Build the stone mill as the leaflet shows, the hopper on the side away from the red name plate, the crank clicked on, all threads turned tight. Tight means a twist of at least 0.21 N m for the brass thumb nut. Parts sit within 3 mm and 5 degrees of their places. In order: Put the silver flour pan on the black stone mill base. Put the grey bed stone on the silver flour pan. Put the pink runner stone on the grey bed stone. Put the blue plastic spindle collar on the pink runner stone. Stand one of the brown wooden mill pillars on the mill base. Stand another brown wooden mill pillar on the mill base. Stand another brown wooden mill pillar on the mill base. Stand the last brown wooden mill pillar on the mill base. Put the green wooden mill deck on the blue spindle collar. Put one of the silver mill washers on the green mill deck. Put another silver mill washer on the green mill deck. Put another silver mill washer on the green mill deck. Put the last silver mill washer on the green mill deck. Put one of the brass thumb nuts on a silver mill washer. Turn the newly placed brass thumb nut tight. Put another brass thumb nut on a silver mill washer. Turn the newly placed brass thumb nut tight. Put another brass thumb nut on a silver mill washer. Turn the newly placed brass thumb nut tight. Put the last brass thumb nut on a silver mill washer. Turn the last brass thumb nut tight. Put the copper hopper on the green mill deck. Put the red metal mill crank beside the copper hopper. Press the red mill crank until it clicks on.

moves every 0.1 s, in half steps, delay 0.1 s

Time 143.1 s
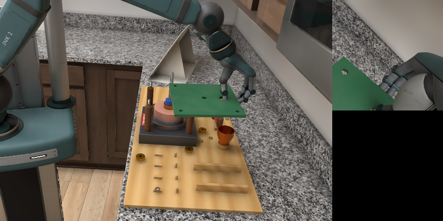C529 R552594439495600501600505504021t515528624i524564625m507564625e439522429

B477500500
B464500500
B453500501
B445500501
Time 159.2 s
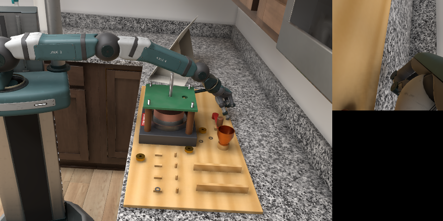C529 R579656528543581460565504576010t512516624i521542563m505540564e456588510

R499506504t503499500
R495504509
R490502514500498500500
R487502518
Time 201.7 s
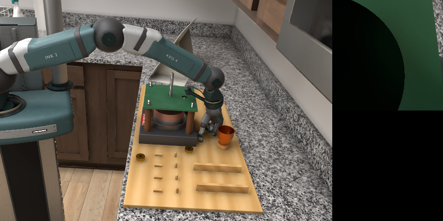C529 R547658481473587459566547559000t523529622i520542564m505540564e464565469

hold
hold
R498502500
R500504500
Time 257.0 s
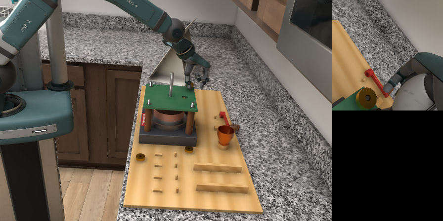C529 R536618510499600500595501532020t514522624i515571625m507544574e434527472

R479496562502490498500t506502500
R467500535500494500500t506505500
R444502492
R464496461500504500500t500501500
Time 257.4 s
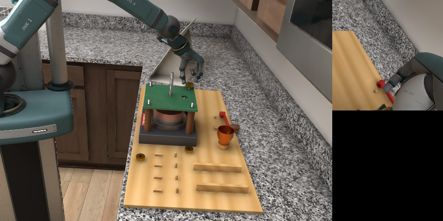C529 R531618520500600500592500538021t515521624i515571626m507544574e431526475

R507496450500508500500
R526504443500512500500
R520504434500512502500
R534498458500508500500i499494499
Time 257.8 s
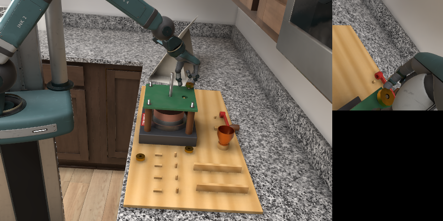C529 R528618512500600500594500534022t515523624i516576626m507544574e428523471

R557498503
R534504539500496500500i500499500
R490504550500490500500
R472494555500488500500
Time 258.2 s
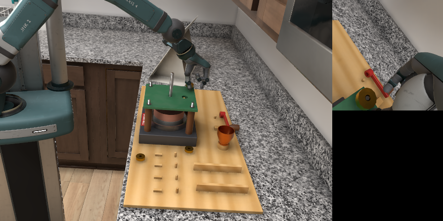C529 R536618510500600500595500532020t514522624i515571625m507544574e434527472

R479496562500490500500t506502500
R467502533500494500500t507505500
R444504492
R464494461502504498500t501501500
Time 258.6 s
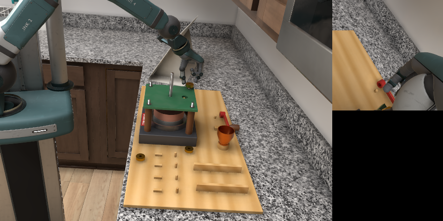C529 R532617520500600500592500538022t514521625i515571626m507544574e432526475

R509496450500510500500t499500500
R526504443500512502500
R514504431500512502500
R496498446500508500500
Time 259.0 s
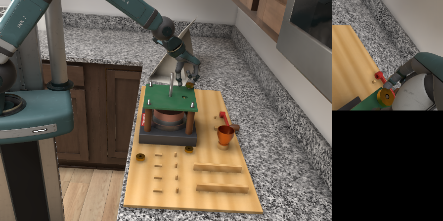C529 R528617513500600500594500535022t516523625i516575626m507544574e429523471

R494496477i499496499
R502502498i500499500
hold
hold
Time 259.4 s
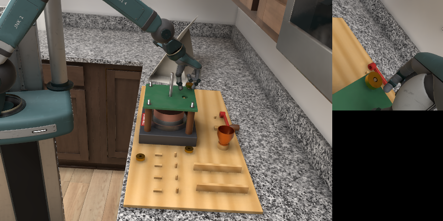C529 R528618505500600500595500530020t516523625i515571625m507544574e428522469

hold
hold
hold
hold
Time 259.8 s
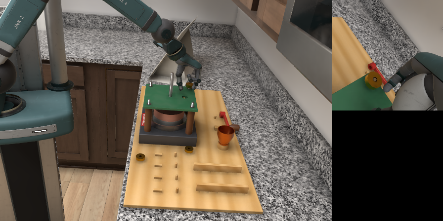C529 R528617505500600500595500530020t516523625i515571626m507544574e428522469

hold
hold
R536500513
R563500527
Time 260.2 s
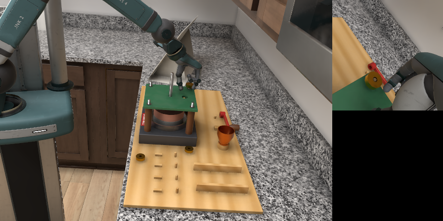C529 R528617505500600500595500530020t516523625i515571626m507544574e428523469

R535502541500494500500
R487500549500490500500
R472496557500490498500
R481496562502490498500t505501500
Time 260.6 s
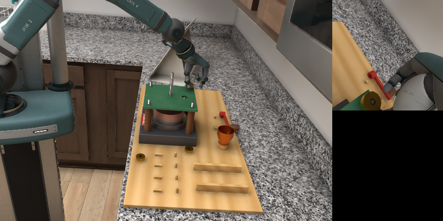C529 R534618512499600500594501534021t511521624i515571626m507544574e433527472

R467500533500494500500t506504500
R442502493
R464496461500504500500t500501500
R509496450500510500500
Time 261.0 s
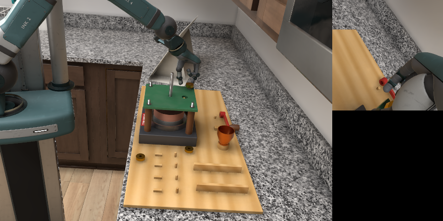C529 R527618518500600500592500538020t516522625i515571626m507544574e429524474

R528502443500512500500
R520504432500512500500
R534500456500508500500i499494499
R555498504
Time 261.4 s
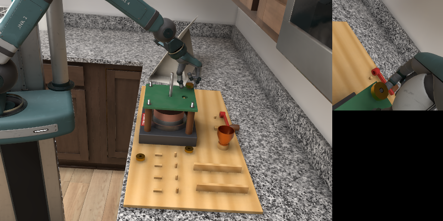C529 R529618508500600500595500532021t516522625i515574626m507544574e428523470

R534504539500496500500i500499500
R492502550500490500500
R474494555500488498500
R479496560500490500500t506502500
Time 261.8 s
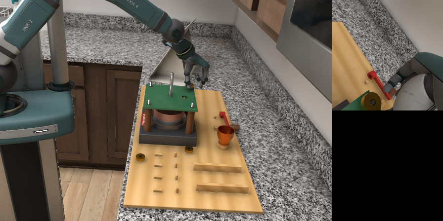C529 R536618511500600500595500532021t512521624i515571626m507544574e433527472

R467502533500494500500t506505500
R444502492
R464496461502504500500t500501500
R507496450500510500500
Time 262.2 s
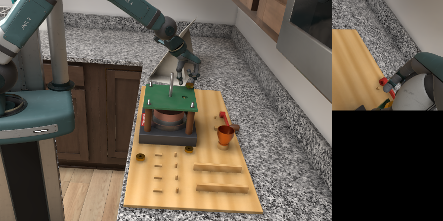C529 R529618519500600500592500538020t516522625i515571626m507544574e429524474

R526504443500512502500
R520504432500512502500
R534500456500508500500
R557496503i499495499
